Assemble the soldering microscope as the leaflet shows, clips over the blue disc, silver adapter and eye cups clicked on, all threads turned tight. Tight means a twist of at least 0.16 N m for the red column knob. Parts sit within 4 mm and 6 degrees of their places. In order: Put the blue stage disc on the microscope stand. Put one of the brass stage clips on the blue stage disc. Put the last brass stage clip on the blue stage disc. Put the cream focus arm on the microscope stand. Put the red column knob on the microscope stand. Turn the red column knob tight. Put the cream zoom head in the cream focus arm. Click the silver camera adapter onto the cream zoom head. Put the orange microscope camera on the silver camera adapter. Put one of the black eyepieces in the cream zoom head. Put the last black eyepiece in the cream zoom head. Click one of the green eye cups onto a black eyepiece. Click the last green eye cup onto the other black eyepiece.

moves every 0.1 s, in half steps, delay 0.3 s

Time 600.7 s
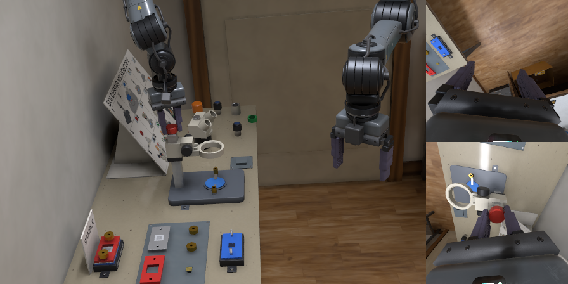C530 R450708629500600500402500481033e430585677 L560684523500600500580500440094e595634607

R502500501500604500500
R502500501500604500500
R502502501500602500500
R502502501500602500500e507518516
R502502501500602500500
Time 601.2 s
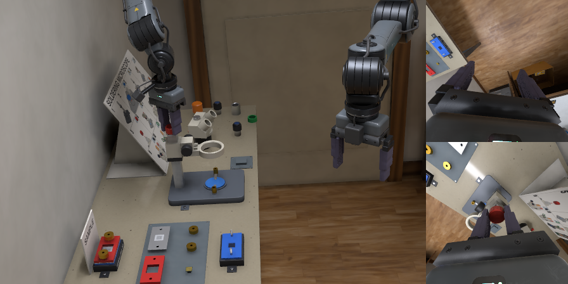C530 R450708629500600500429500571033e431592684 L560684523500600500580500440094e595634607

R502502501500602500500
R502502501500604500500
R503502499500604500500
R503502499500602500500
R503502499500602500500e510518510
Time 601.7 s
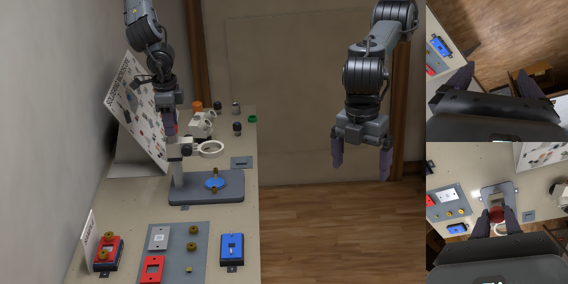C530 R450708629500600500509500600033e433598689 L560684523500600500580500440094e595634607

R503502499500604500500
R503502499500602500500
R501502498500602500500
R501502498500602500500
R501502498500604500500
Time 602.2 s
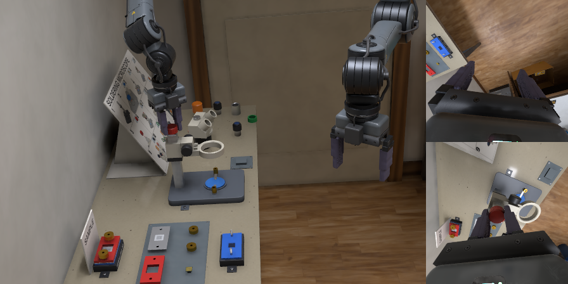C530 R450708629500600500588500548033e437603693 L560684523500600500580500440094e595634607

R501502498500604500500
R501502498500604500500e517518511
R500502500500602500500
R500502500500602500500
R500502500499604502500
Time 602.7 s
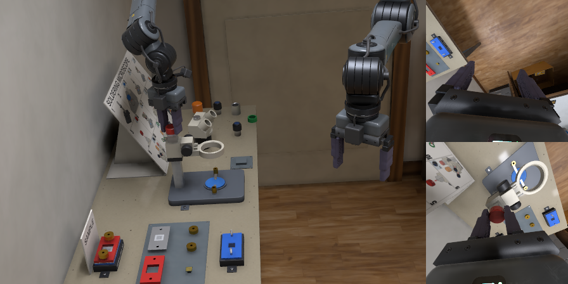C530 R450708629500600500584500446033e441610697 L561684524500600500580500440094e595634607

R500502500500600500500
R500502500500568500500
hold
R500502500500504500500
hold
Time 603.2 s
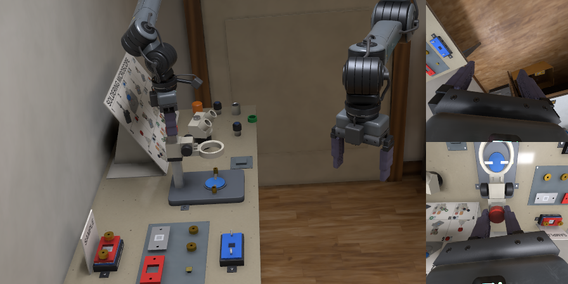C530 R450708629500600500507500400033e447616700 L561684523500600500580500440094e595634607

R500502500500500500510
R500502500500500500509
hold
hold
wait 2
R500500500500496500500
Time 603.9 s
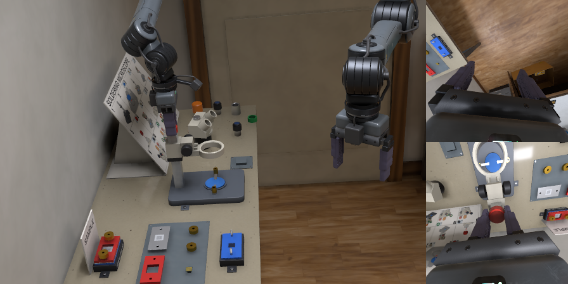C530 R450708629500600500501500400033e448616700 L560684523500600500580500440094e595634607

R500500500500464500500e487486495
R500498500500424500500
R497498498499402502500
R500500500500398500500
R500500500500398500500
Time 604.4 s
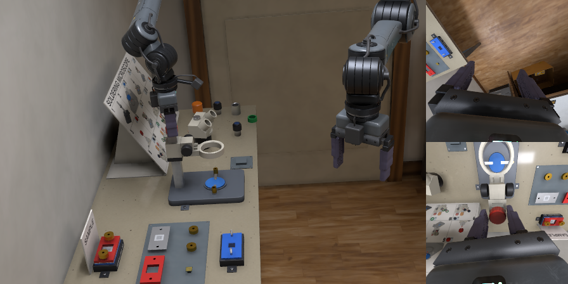C530 R450709629500600500520500402042e447615700 L561684523500600500580500440094e595634607

R501500498500398500500
R500500500500396500500
R500500500500396500500e478474486
R500500500500398500500
R500498500500398500500
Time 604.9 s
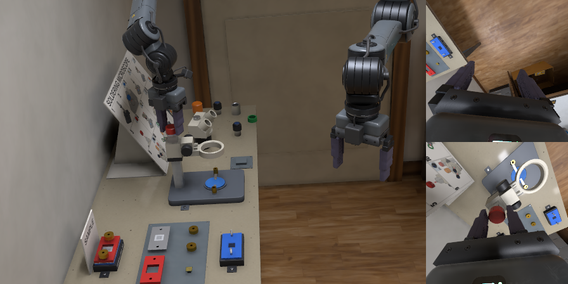C530 R450709629500600500592500461042e442610697 L560684523500600500580500440094e595634607

R500500500500398500500
R498500499500398500500
R500500500502398501500
R500500500500396500500
R500500500500396500500
